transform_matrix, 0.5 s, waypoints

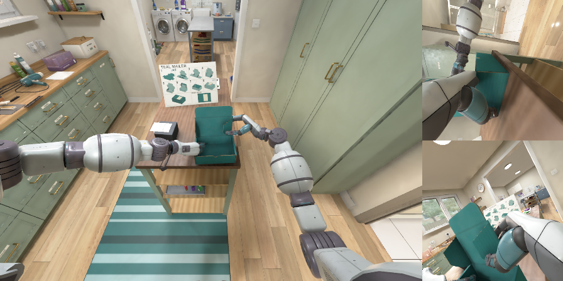R 715 -90 993, 1 93 -37, 95 11 30, 28, tips 21 34 153, 29 83 153, 6 82 154. L 681 90 877, 75 -13 -65, 9 99 -10, 4, tips 21 -50 152, 29 -74 154, 6 -74 154. Base. Head 0 47. Camera 107 0 1547, 68 0 -73, 0 -100 0
right matrix: -0.319 0.948 0.012 0.715 0.357 0.109 0.928 -0.090 0.878 0.300 -0.373 0.993; gripper: 0.028; thumb: 0.021 0.034 0.153; index: 0.029 0.083 0.153; middle: 0.006 0.082 0.154
left matrix: -0.658 0.086 0.748 0.681 -0.019 0.991 -0.131 0.090 -0.753 -0.100 -0.650 0.877; gripper: 0.004; thumb: 0.021 -0.050 0.152; index: 0.029 -0.074 0.154; middle: 0.006 -0.074 0.154
base: 0.000 0.000 0.000
head: 0.001 0.821

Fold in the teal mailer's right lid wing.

right matrix: -0.589 0.808 -0.026 0.716 0.284 0.237 0.929 -0.082 0.757 0.540 -0.369 1.027; gripper: 0.051; thumb: 0.022 0.018 0.153; index: 0.030 0.089 0.154; middle: 0.006 0.090 0.154
left matrix: -0.627 0.092 0.774 0.683 -0.011 0.992 -0.127 0.089 -0.779 -0.088 -0.621 0.869; gripper: 0.000; thumb: 0.024 -0.073 0.143; index: 0.029 -0.059 0.148; middle: 0.006 -0.068 0.151
